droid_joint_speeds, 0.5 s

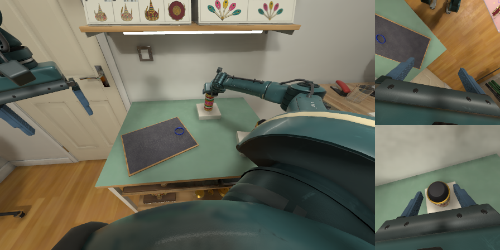R joints 61 75 -69 81 44 -49 -121, 564 -605 968, 60 -43 -67, -59 -81 0, 76. L joints 109 18 -87 80 -74 102 -115, 479 49 1150, 0 0 -100, 0 100 0, 110. Torso joints 419. Base. Head -38 43. Camera 95 -52 1353, 57 -45 -68, -62 -79 0

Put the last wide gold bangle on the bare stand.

[-0.03, 0.47, 0.06, 0.88, -0.04, -0.33, 0.36, 0.00, 0.00, 0.00, 0.00, -0.01, 0.00, 0.00, 0.00, 0.00, 0.000, 0.000, 0.000, 0.000, 0.00, 0.00]
